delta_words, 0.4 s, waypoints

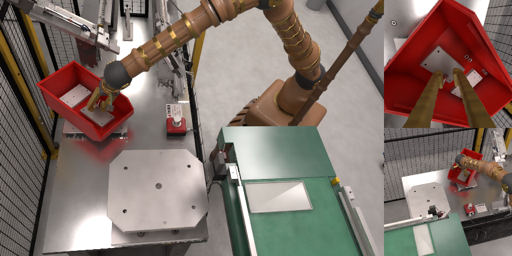R -256 1024 786, -36 90 26, -91 -28 -30, 27. Camera 1120, 12 81 57, 99 -14 0

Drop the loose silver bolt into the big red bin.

R up 5 tipaway 0 open 13
